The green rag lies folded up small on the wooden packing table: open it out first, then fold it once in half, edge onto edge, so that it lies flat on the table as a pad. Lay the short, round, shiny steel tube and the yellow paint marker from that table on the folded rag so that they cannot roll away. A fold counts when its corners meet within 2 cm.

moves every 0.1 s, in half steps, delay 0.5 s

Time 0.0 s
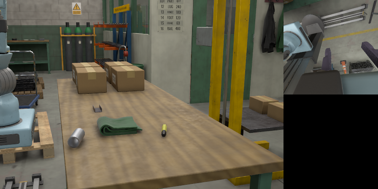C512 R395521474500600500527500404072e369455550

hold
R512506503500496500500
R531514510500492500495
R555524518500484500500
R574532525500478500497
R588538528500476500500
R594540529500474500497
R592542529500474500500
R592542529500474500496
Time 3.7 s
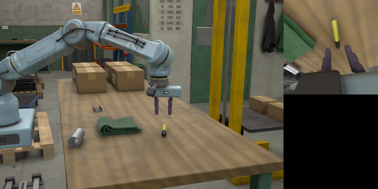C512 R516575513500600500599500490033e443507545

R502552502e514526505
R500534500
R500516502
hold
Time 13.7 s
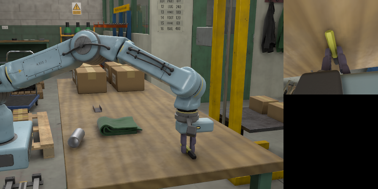C512 R534591467499600500598501521015e461516494

R498472502
R494442506500500500503
R483422521
R467418542500498502505
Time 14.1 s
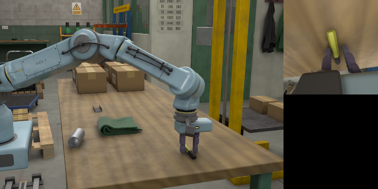C512 R533591467500600500598501521028e461515495

R451440566498498504500
R438468581498498506504
R432488589498496506500e455432565
R430494591500496504505e452438564
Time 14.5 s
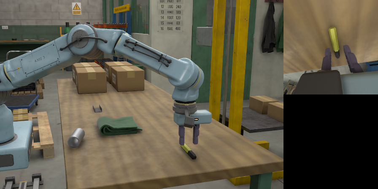C512 R532583468500600500598500521031e459511495

R432498589500498504500
R430502589498498506505
R430504589498498506500
R432508589498498504504
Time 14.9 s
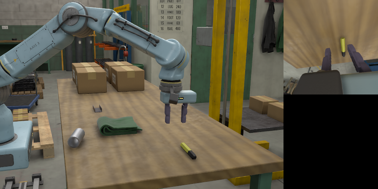C512 R519572485496600499597504524040e448491508

R434514585498498504500
R436520585500496506500e467478546
R449518568
R463514547
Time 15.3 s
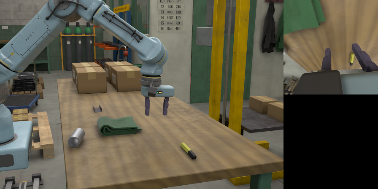C512 R504572505493600498597507525050e438480520

R480508524498500502500
R495504508498500502503
hold
hold
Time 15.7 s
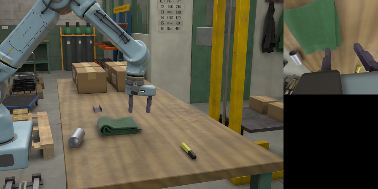C512 R490576522490599497596510527054e430475529

hold
hold
hold
R498516498
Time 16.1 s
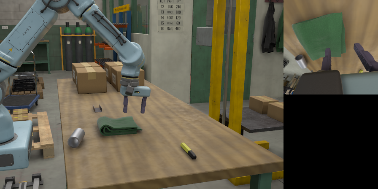C512 R488577525489599496596511527057e429475531

R496534498
R494544498
R494544498
R496534498
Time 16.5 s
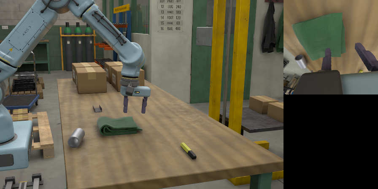C512 R488577525489599497596511527057e429475531

R500520500
R500514500
R500512500500500500485
hold
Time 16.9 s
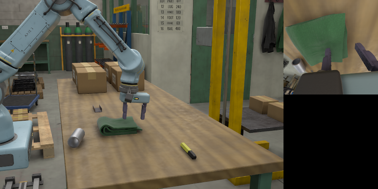C512 R487585525489599497596511527057e433478531

R500508500
R500508500500500500480
hold
hold
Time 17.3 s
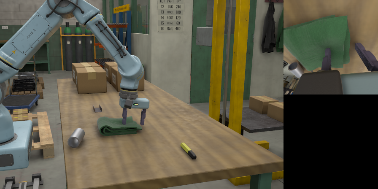C512 R487588525489599496596511527057e435479531

hold
R498506500500500500484
hold
hold
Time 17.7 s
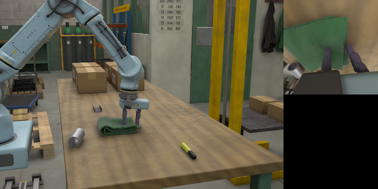C512 R487588525489599497596511527033e435480531

R498506500500500502500
R498506500500500502485
hold
hold
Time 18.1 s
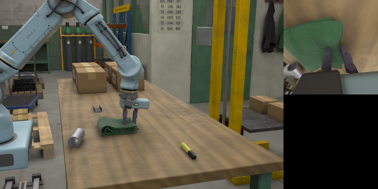C512 R487588525490599497596510527015e435479531

hold
hold
R498506500
hold
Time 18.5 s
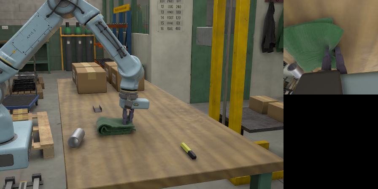C512 R487588525490599497596511527008e435479531

hold
hold
hold
hold
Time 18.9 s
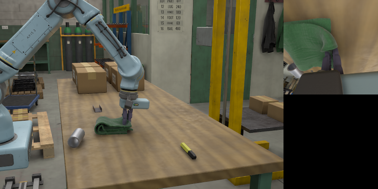C512 R487588525490599497596511527005e435479531

hold
hold
hold
hold
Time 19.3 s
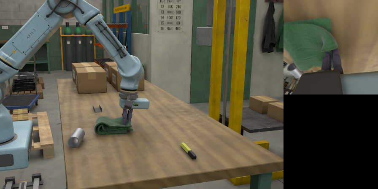C512 R487588525490599497596511527005e435479531

hold
hold
hold
hold
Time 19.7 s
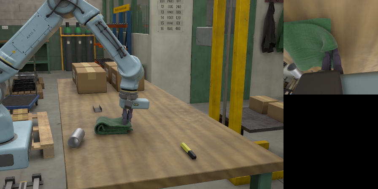C512 R487588525490599497596511527005e435479531

hold
hold
hold
hold
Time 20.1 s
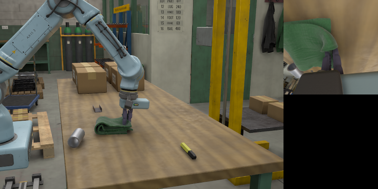C512 R487588525490599497596511527005e435479531

hold
hold
hold
hold
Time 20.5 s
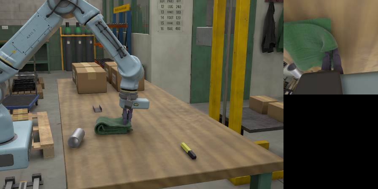C512 R487588525490599497596511527005e435479531

hold
hold
hold
hold
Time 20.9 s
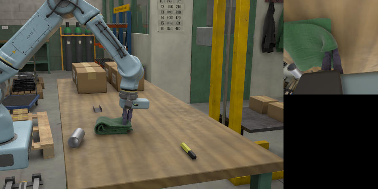C512 R487588525490599497596511527005e435479531

hold
hold
hold
hold
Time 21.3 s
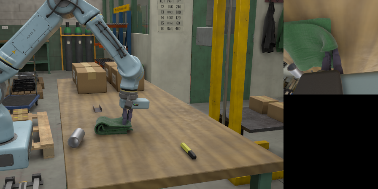C512 R487588525490599497596511527005e435479531

hold
hold
hold
hold
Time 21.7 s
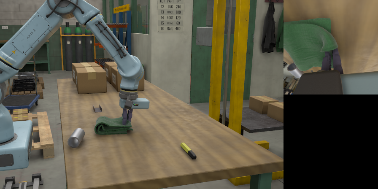C512 R487588525490599497596511527005e435479531

hold
hold
hold
hold
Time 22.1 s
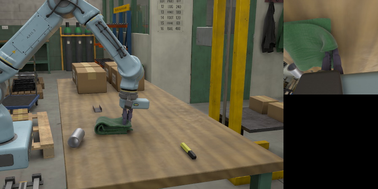C512 R487588525490599497596511527005e435479531

hold
hold
hold
hold
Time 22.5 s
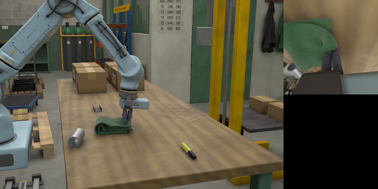C512 R487588525490599497596511527005e435479531

hold
hold
hold
hold
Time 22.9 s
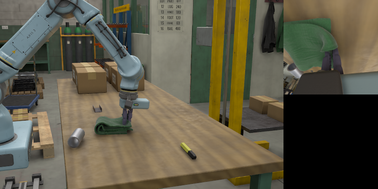C512 R487588525490599497596511527005e435479531

hold
R520502501
R546498503
R577494504
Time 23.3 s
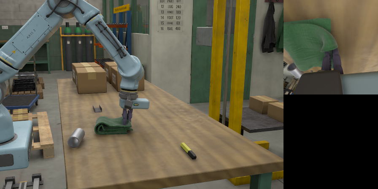C512 R487588525490599497596511527005e435479531

R599490505e546550505
R611492506e554564504
R611496506e560572498
R603498505e558574494
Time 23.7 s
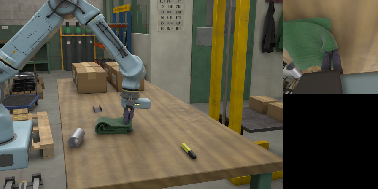C512 R490588525489599497596511527005e435480531

R592500503e554578492
R570480501502500498500
R534444496502500494500
R487420491503500488500
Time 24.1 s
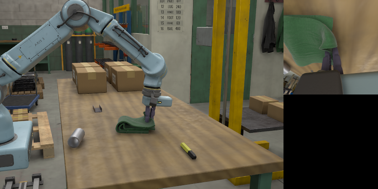C512 R514586526489599497596511527005e448494531

R453424485503500486500
R430440481505500484500
R420462478505500482500
R412476476507500479500
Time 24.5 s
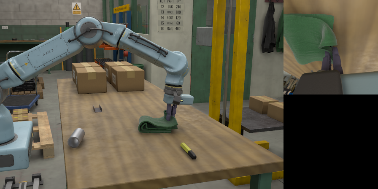C512 R528583527490599497596510527005e456505529

R408494475507500479500e412422480
R404508473506500477500e416432478
R402526473506500477500
R404544473506500477500
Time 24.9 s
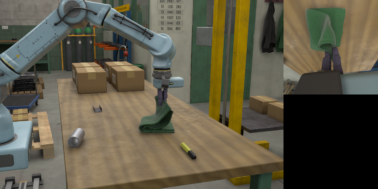C512 R517568523502600500596498527005e444488527

R418562478505500482500
R437572483505500486500
R457572487503500490500
R477558492502500494500
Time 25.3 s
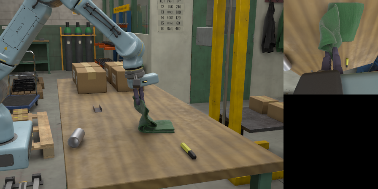C512 R494569517520598506594479527005e421468520

R492538499
R498518500500500498500
hold
hold
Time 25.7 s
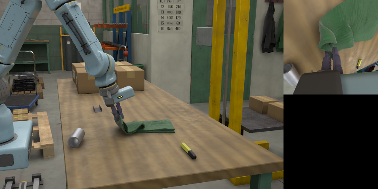C512 R480584513531595509591468525005e420467508

hold
R500500500
R490496505
R481492509
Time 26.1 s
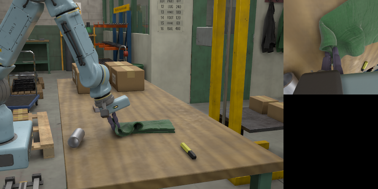C512 R479589512533594509591466525005e423469504

R475498514
R477508512
R486508507
hold
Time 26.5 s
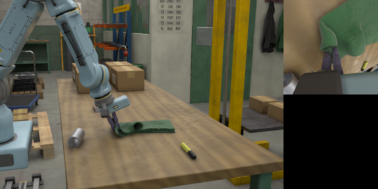C512 R478588513533594509591466525005e422468504

hold
hold
hold
R492500499500500500510
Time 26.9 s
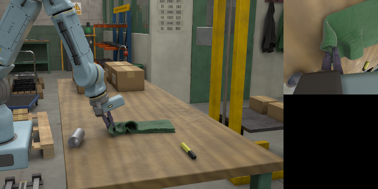C512 R474588515533594509591466525005e420467504

R484500495500500500511
R482498495
R482494495
R471484492
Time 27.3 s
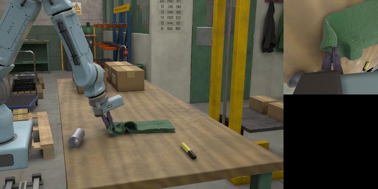C512 R474588515533594509591466525005e420467504

R459472487500500500509
R465454488500506502500
R483438493500514504500
R504442500500520504505
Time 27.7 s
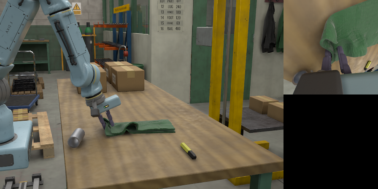C512 R470588514533594509591466525016e419467503

R524466502500524506500e484494549
R538486503498528506500e511506541
R542492505498532506500e521510537
R541490507498532506505e523510536
